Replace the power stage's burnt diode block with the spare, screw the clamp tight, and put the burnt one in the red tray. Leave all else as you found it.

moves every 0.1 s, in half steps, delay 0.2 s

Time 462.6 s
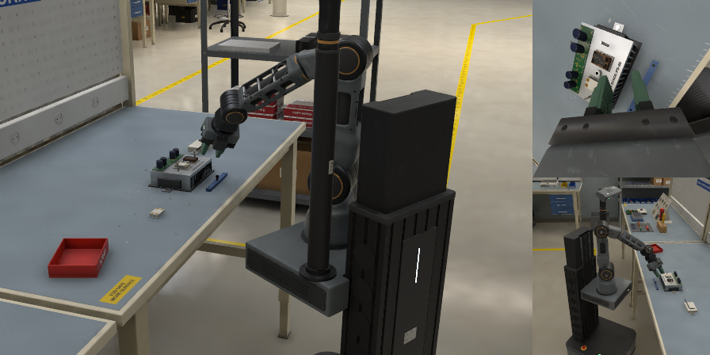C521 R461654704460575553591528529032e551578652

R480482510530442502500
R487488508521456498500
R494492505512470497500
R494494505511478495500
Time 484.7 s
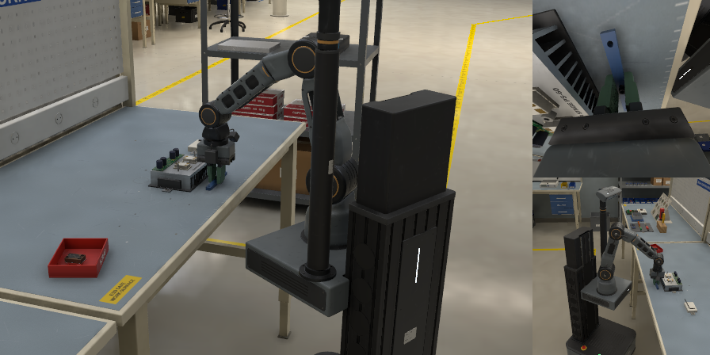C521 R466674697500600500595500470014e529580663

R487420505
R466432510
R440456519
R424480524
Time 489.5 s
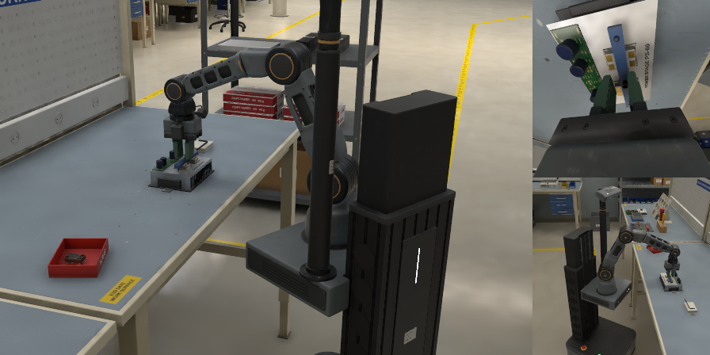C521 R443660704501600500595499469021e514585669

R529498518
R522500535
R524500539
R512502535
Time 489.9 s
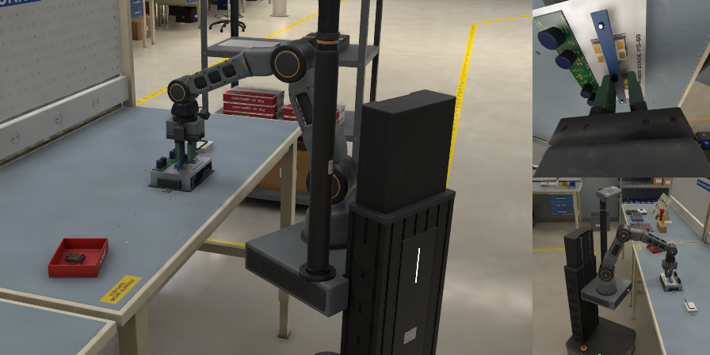C521 R445660701499600500595501470021e518583667

R487502528
R473502510
R472502485
R478500465
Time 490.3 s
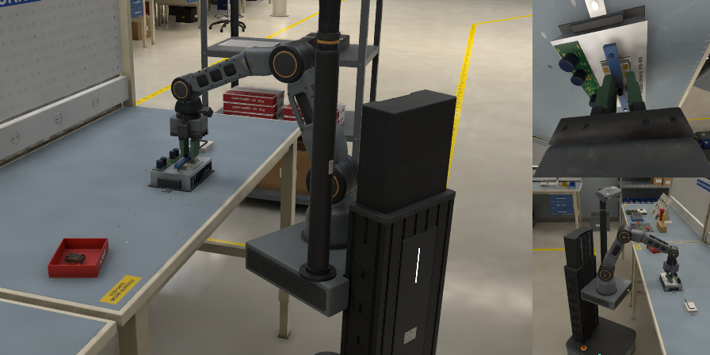C521 R447660708499600500595500469019e517585670

R479498460
R491500464
R514500473
R530500492
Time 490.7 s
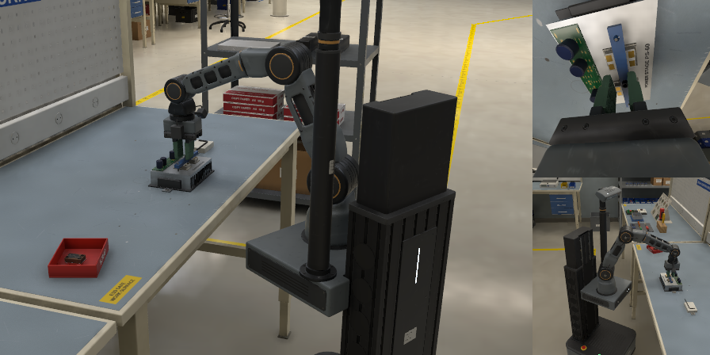C521 R443660703501600500595499469021e514585669

R530498517
R523500533
R524500539
R510500537
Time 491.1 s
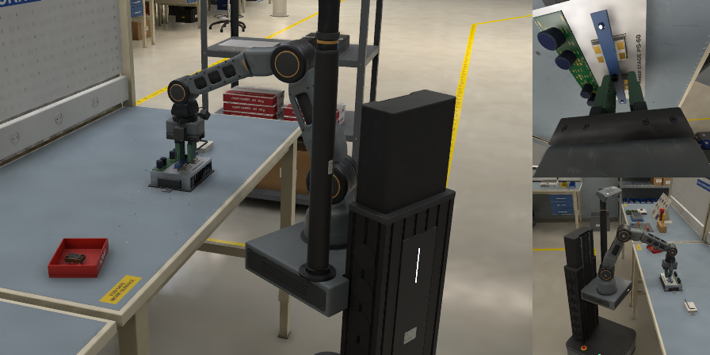C521 R445660701499600500595501470022e518583667

R487500528
R471500509
R473502483
R480500466
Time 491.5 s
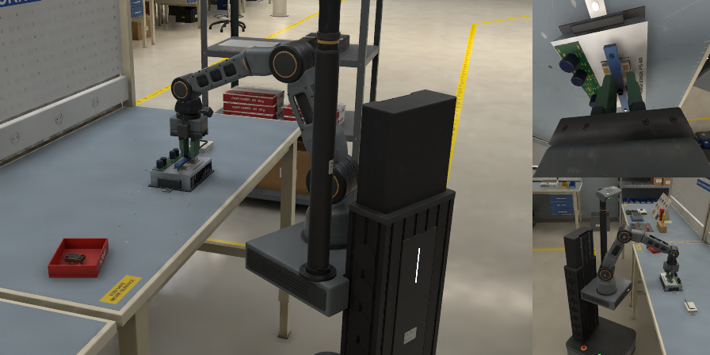C521 R447660708499600500595500469019e517585670

R477500459
R491500464
R516498474
R530498492
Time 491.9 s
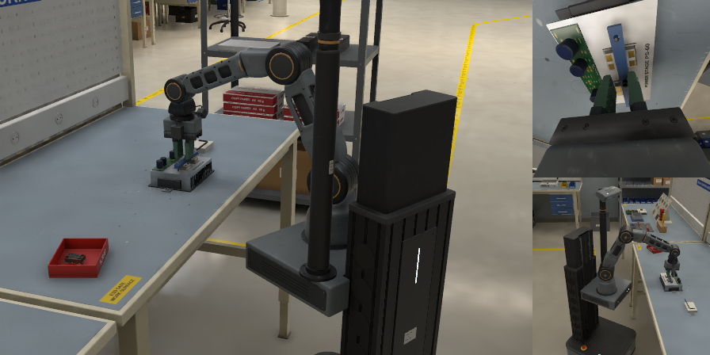C521 R443660703501600500595499469021e514585669

R528498515
R523500533
R524500542
R510502537
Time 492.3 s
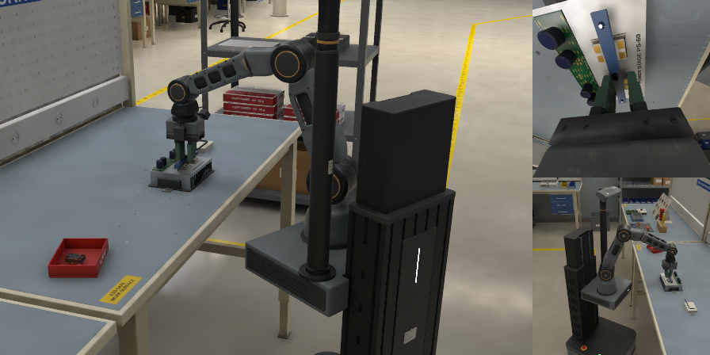C521 R445660701499600500595501470021e518583667

R487502528
R473502507
R472502485
R480500466
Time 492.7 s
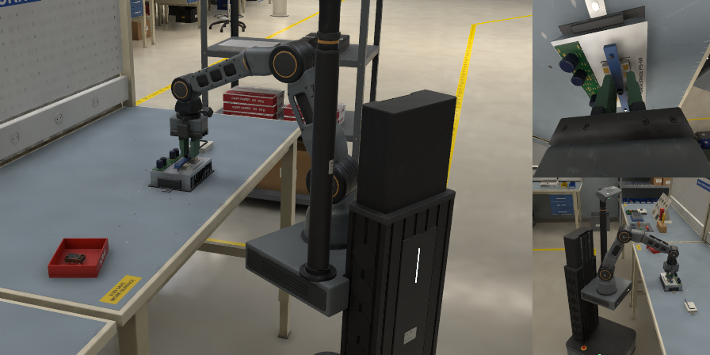C521 R446660708499600500595500469019e517585670

R477500459
R491500464
R516498474
R530498492
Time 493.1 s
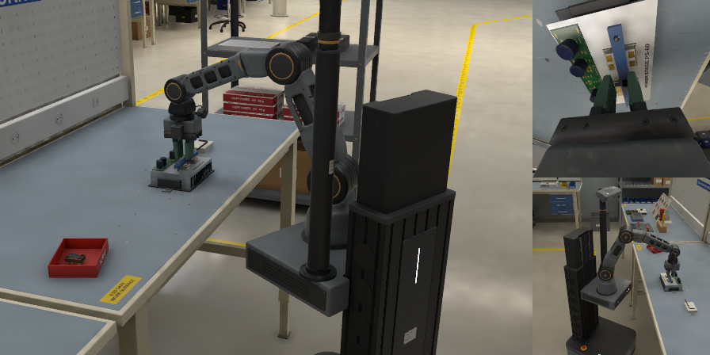C521 R443660703501600500595499469021e514585669

R528498515
R523500533
R525500540
R512502538
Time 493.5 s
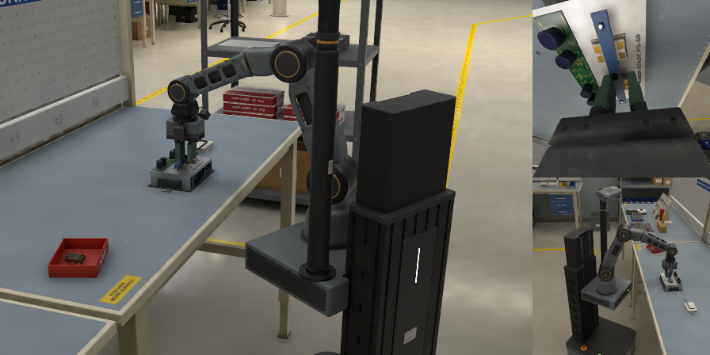C521 R445660701499600500595501470021e518583667

R487502528
R471502509
R472502485
R480500466
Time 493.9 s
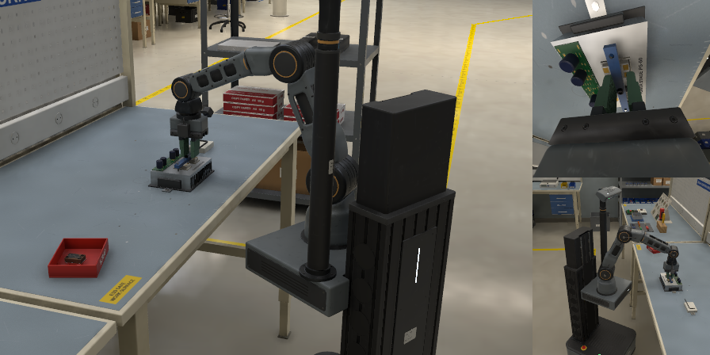C521 R446660708499600500595501469019e517585670

R477498459
R490498463
R515498472
R530500492
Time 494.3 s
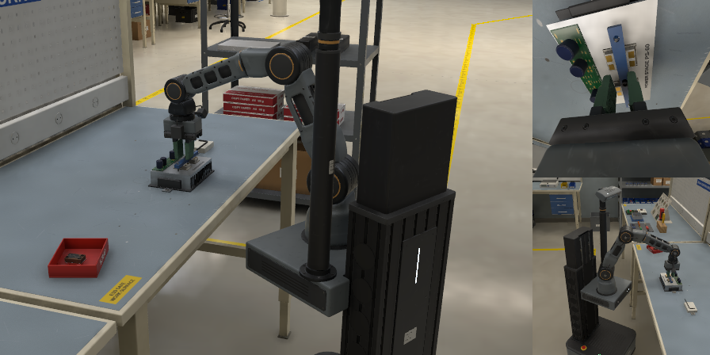C521 R443660703501600500595499469021e514585669

R530500517
R523500536
R524500542
R511500540
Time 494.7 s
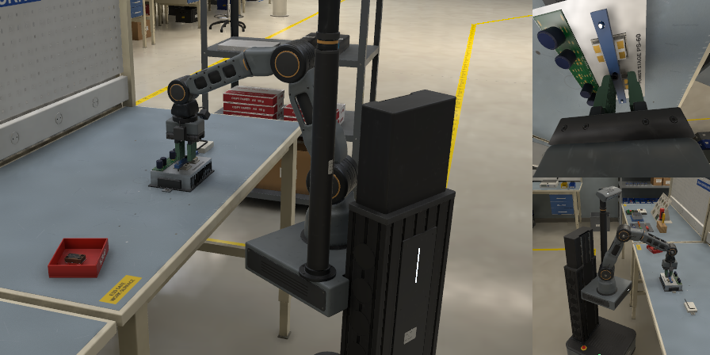C521 R445660701499600500595501470021e518583667

R486502530
R471502509
R473502483
R480500466
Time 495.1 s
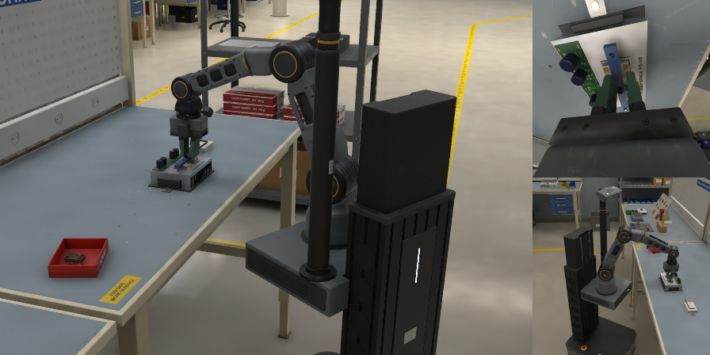C521 R447659708499600500595500469019e517585670

R479500460
R491500461
R515498472
R528498488
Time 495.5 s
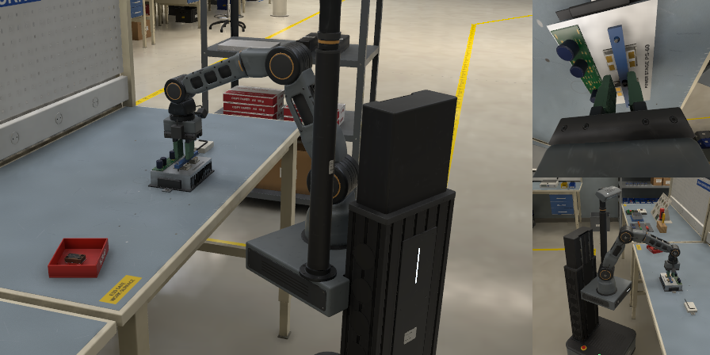C521 R443660704501600500595499469021e514585669

R528498513
R514500525
R501502523
R494502518
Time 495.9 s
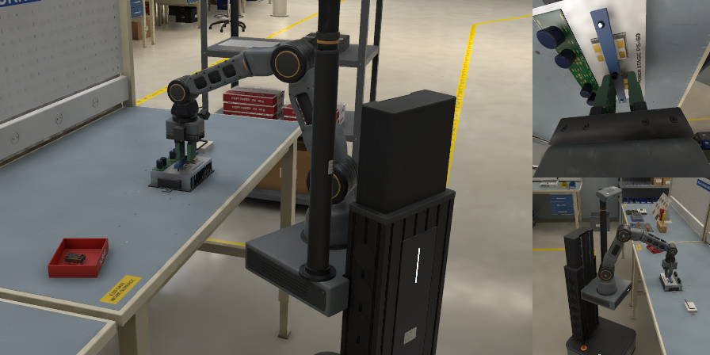C521 R445660700499600500595501470021e518583667

hold
hold
hold
hold
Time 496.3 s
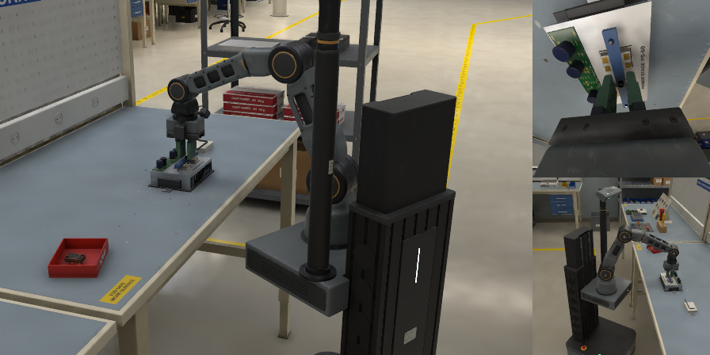C521 R445660704500600500595500469019e517584668

R498470503504506508530
R499444509506516516500
R502446521505538521500
R504474532499558519500
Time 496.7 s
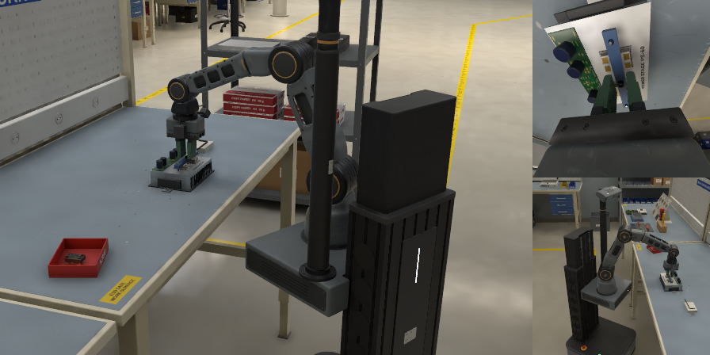C521 R445660705500600500595500469019e518584668

R504492540496570517500
R504496540493572517500
R505498538493572517500
R507500539491572516500
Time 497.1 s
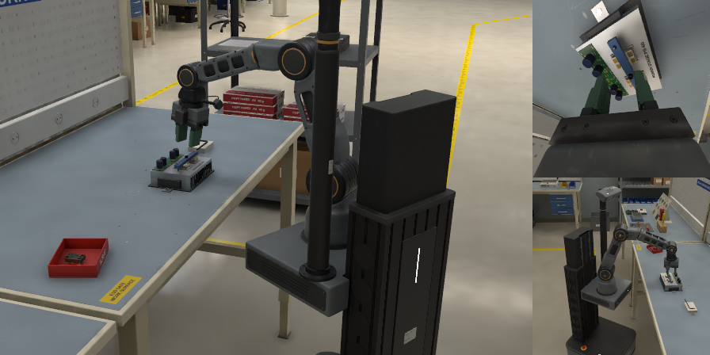C521 R445651711486599504576514436044e523582667

R507500539490572517500
R504500540489572519500
R505500538489572519500
R505498538487570518500
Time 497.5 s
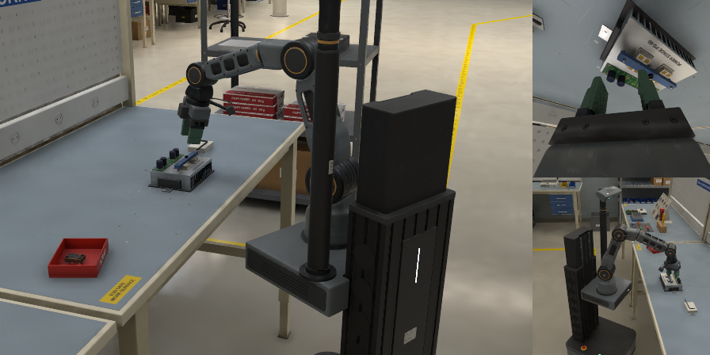C521 R446650718478597507538515409049e525582668

R507498539486570520500
R505498541484570518500
R505500541483570520500
R505500541485570521500
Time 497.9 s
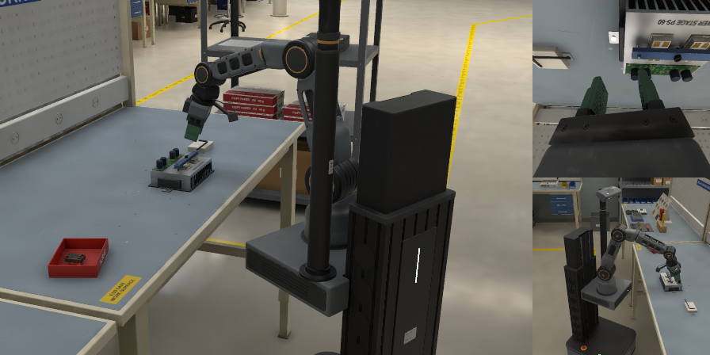C521 R447650725470595511487508401049e526581669

R508500540484570523500
R507498539481568523500
R505500541481568523500
R505500541481566523500
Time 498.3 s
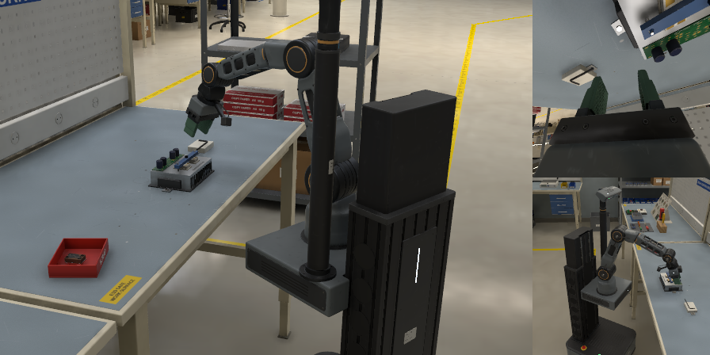C521 R449650735462591518436489424049e527582671

R507498539480566525500
R507498542479566527500
R507500542477566528500
R508506540479564527500
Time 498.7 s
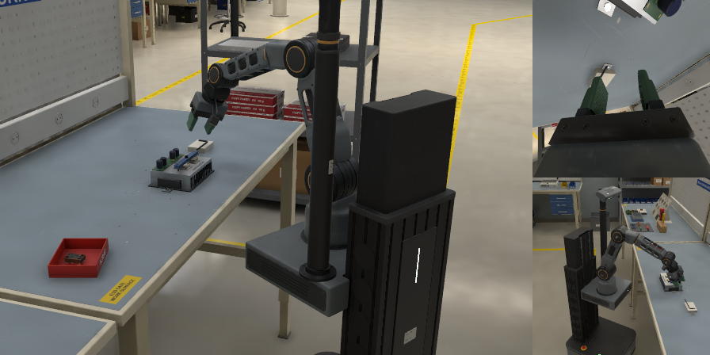C521 R450650743457587525412467465049e527582673

R507526535478556521500
R506548526478546514500
R504556515482528504500
R502548504490510497500
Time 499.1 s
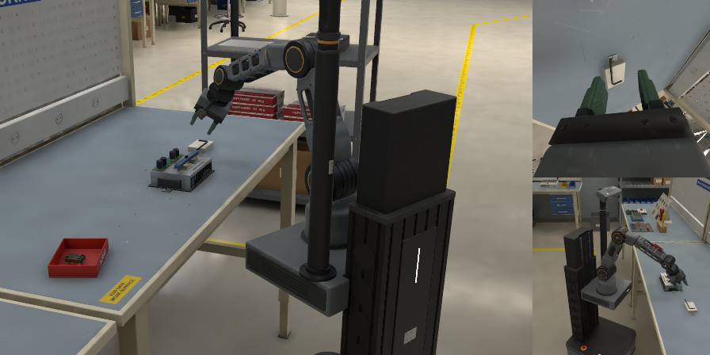C521 R451652752454583531415449511049e526583676

R501528498
hold
hold
hold
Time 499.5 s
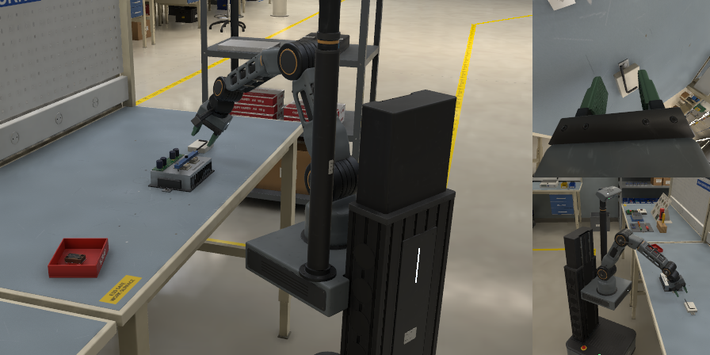C521 R452661754457586528418450527049e523585680

hold
R493514507500500500466
R486528512
R482538514
R483534513
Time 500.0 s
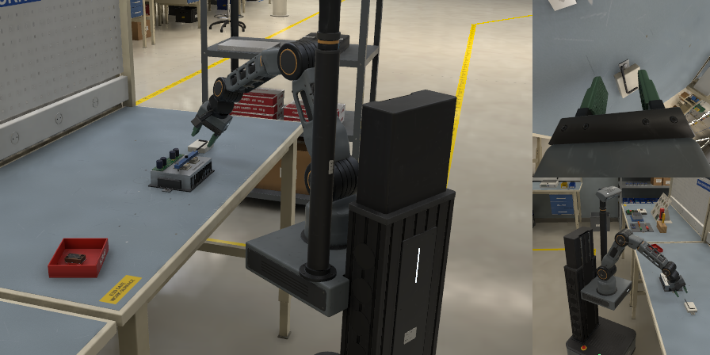C521 R452662754457586529418450526049e523586681

R486528512
R489524509
R490522507
R490518507
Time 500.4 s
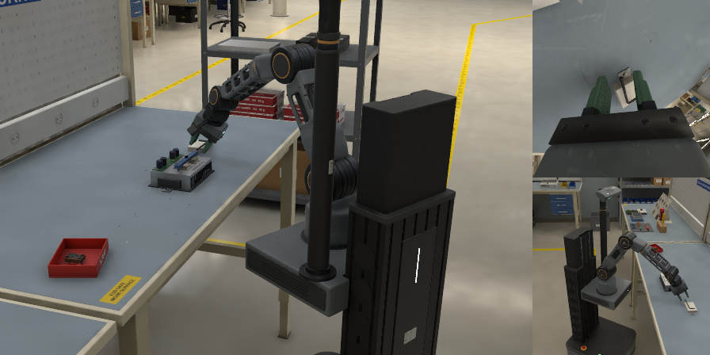C521 R448669757457586528417450526032e518589685

R494512505
hold
hold
R501500498500502500485
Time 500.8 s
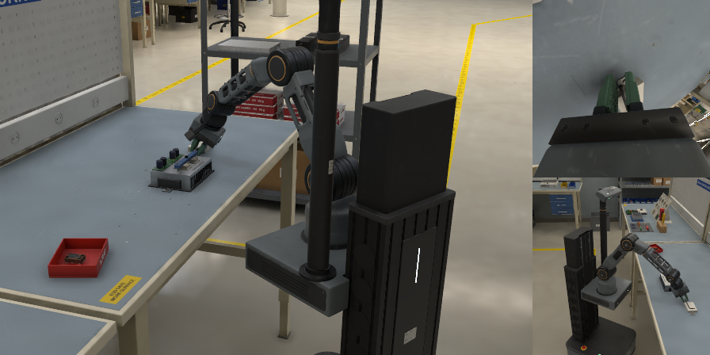C521 R446673758457586529417450526015e516591687

hold
hold
hold
hold
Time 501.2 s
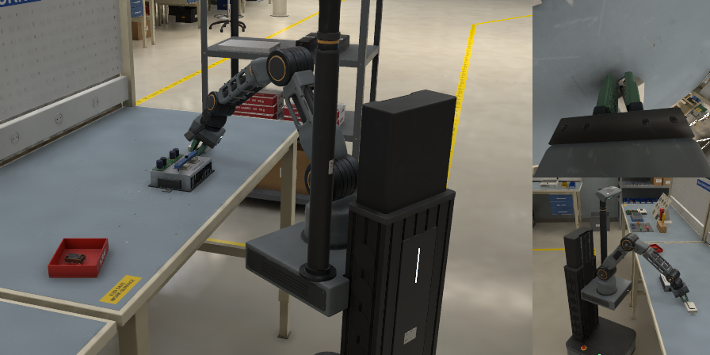C521 R446673758457586529418450527015e516591687

hold
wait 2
R499494502
R499466502505498503500
R498432503513496507500
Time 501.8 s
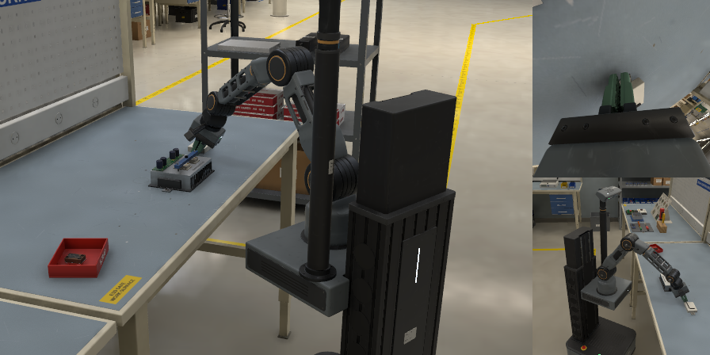C521 R446673758457586529418450527004e516591687

R496414499528488505500
R493414495541478497500
R491432489551468490500
R489454485558460485500
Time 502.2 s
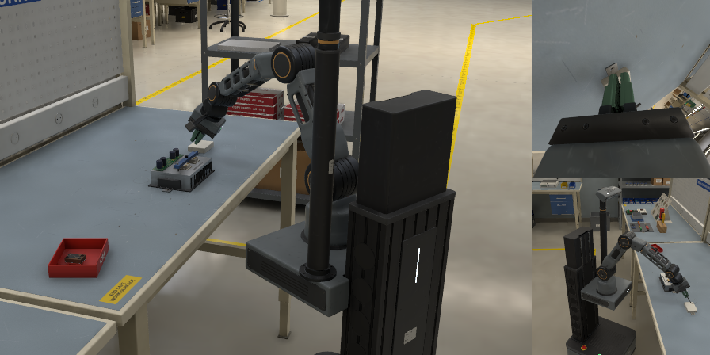C521 R446662758454581535418445519004e520587683

R487472483559454483500
R487478483557452482500
R488482482556452481500
R485484480556452481500
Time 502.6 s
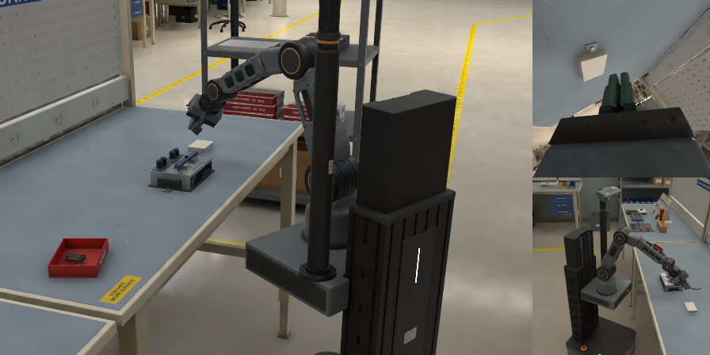C521 R444651755449568552414455475004e524583675

R486488478554456482500
R488488482554460482500
R490488480557462482500
R486490478560462481500
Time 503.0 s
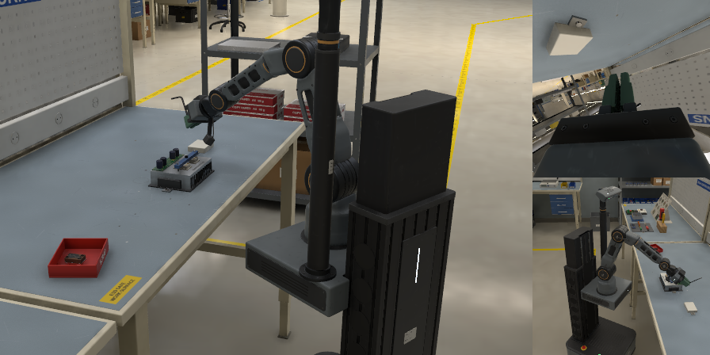C521 R441648752440556557424481439004e526582672

R484490474562456483500
R484488474559454486500
R485488472555450488500
R485488470553446491500
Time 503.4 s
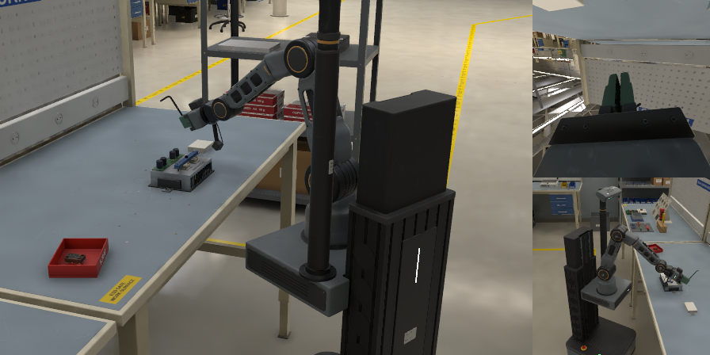C521 R439646748430540559444520420004e527581670

R484490467551444494500
R484492467548442495500
R486492465545440495500
R487492466543438494500
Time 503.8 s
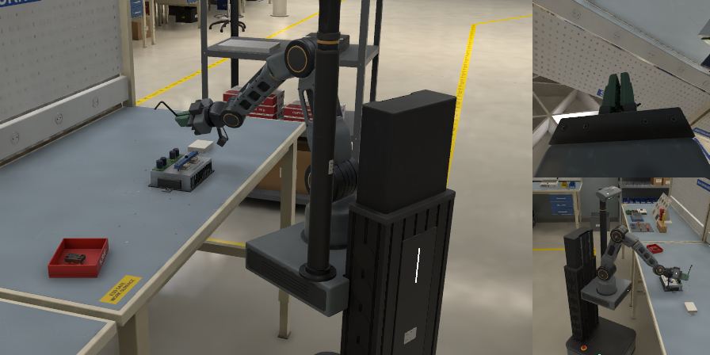C521 R436643742413525543477557421004e527582672

R490494466543436494500
R490496469542436493500
R493496468542436493500
R495496469542436493500
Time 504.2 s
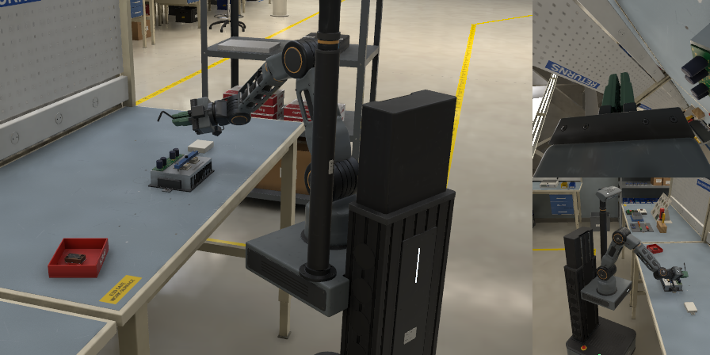C521 R433641735402520510510581442004e526584677

R495498472542436493500
R496502475540438492500
R499506477537444492500
R500508480533448492500
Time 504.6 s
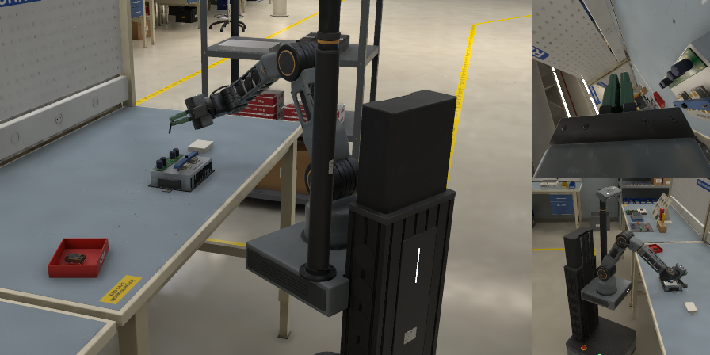C521 R431640728409529469535593485004e522587684

R500518483526454491500
R499530487520464490500
R501538491509478491500
R501538496499492492500
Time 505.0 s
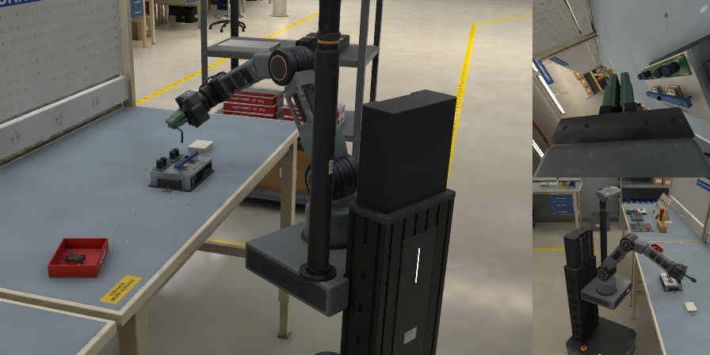C521 R431641724426543448539590519004e517591689

R501528498
R500512500
hold
hold
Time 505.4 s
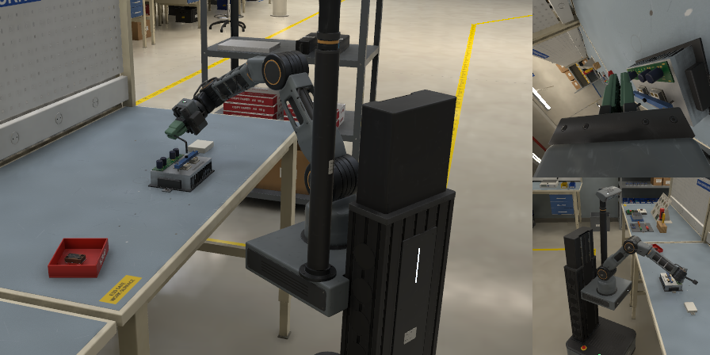C521 R431649722436550441542586528004e513594691

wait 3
R499504502
R498508503
R499510502
R500508500
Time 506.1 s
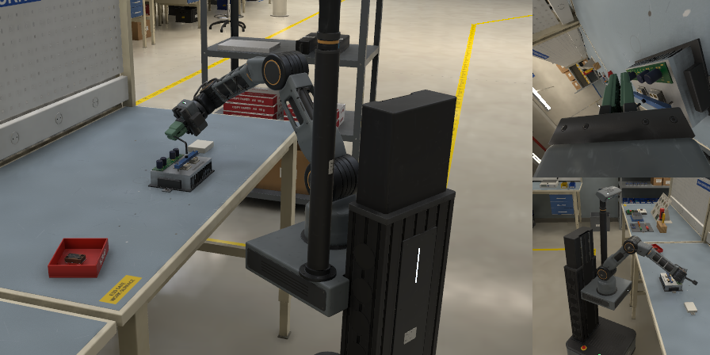C521 R431650722436550441542586528004e513595692

R500506500
R500506500
R498504499500498500500
hold
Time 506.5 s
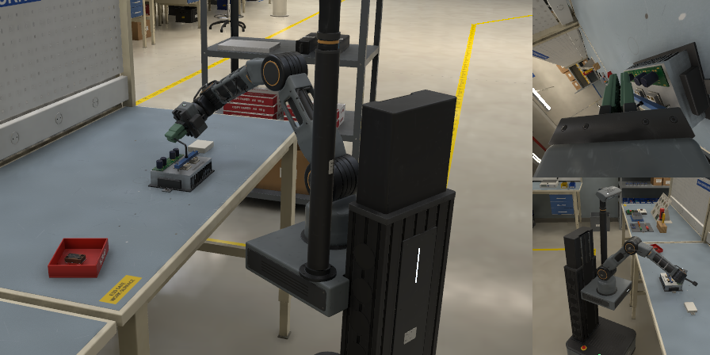C521 R430652722436550441542586528004e513595692

hold
R500500500
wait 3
R510500507500516500500
R520502514500532500500
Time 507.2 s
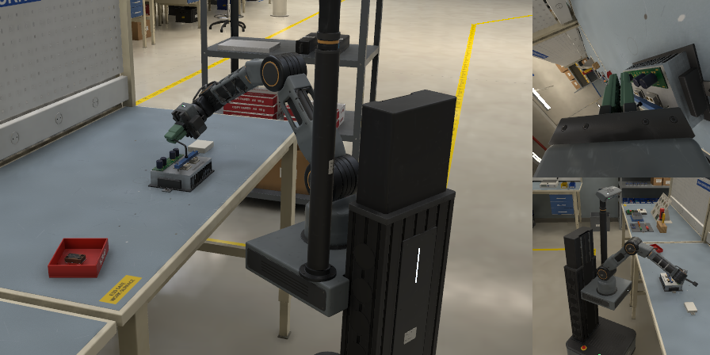C521 R430652722437550441542586528004e512596693

R528500515502540501500
R530500514501540498500
R531502512500540497500
R530502509498538499500
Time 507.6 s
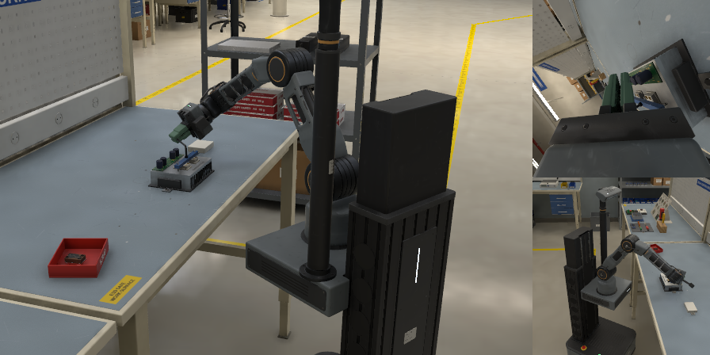C521 R433652725426549453545587520004e517591689

R533502506500538500500
R532500503501538498500
R532502500500538497500
R533502499498538499500
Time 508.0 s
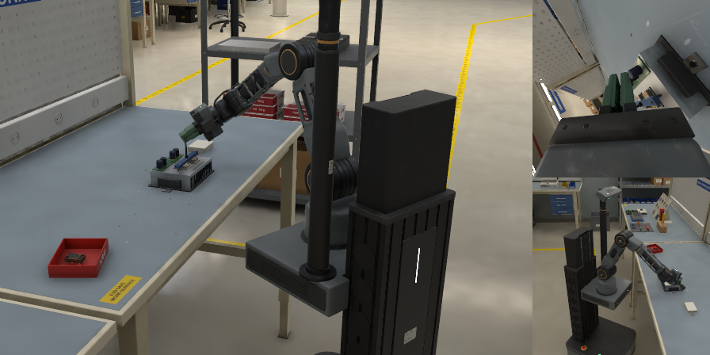C521 R439652727416549476549587506004e525585681

R532502496498538499500
R532500493501538498500
R531498490501538498500
R530500489500538500500
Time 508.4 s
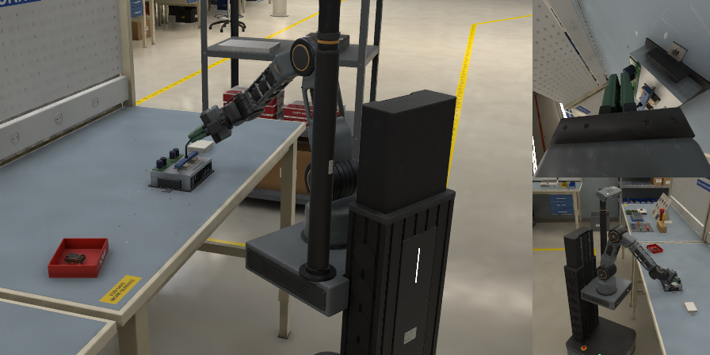C521 R445652728413549498549587493004e532581671

R529500487498538499500
R529502487497538500500
R526500484500536500500
R524498483500534500500
